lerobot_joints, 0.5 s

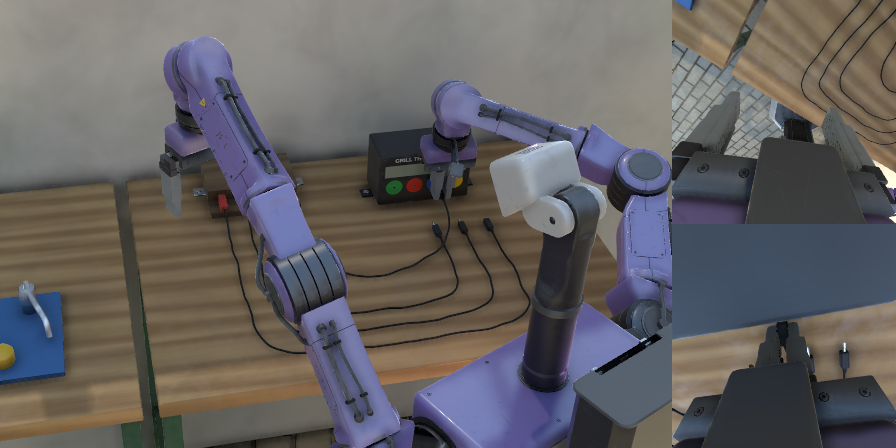R joints 121 47 70 79 -42 -112 90, 595 -314 50, 16 -7 -99, -41 -91 0, 11. L joints 147 3 15 33 53 -153 71, 542 225 284, 0 0 -100, 0 -100 0, 94. Torso joints 483. Base. Camera -641 915 1227, 63 -50 -59, -61 -79 3
{"right_j1.pos": 121.2, "right_j2.pos": 47.0, "right_j3.pos": 69.9, "right_j4.pos": 79.3, "right_j5.pos": -41.9, "right_j6.pos": -111.6, "right_j7.pos": 89.8, "right_grip.pos": 11, "left_j1.pos": 147.0, "left_j2.pos": 2.7, "left_j3.pos": 15.4, "left_j4.pos": 33.1, "left_j5.pos": 52.8, "left_j6.pos": -153.2, "left_j7.pos": 71.1, "left_grip.pos": 100, "t1.pos": 483.4, "forward.pos": 0.0, "left.pos": 0.0, "turn_left.pos": 0.0}

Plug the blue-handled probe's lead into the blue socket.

{"right_j1.pos": 120.8, "right_j2.pos": 46.3, "right_j3.pos": 69.9, "right_j4.pos": 77.5, "right_j5.pos": -42.1, "right_j6.pos": -111.5, "right_j7.pos": 88.7, "right_grip.pos": 0, "left_j1.pos": 147.0, "left_j2.pos": 2.7, "left_j3.pos": 15.4, "left_j4.pos": 33.1, "left_j5.pos": 52.8, "left_j6.pos": -153.2, "left_j7.pos": 71.1, "left_grip.pos": 100, "t1.pos": 483.4, "forward.pos": 0.0, "left.pos": 0.0, "turn_left.pos": 0.0}
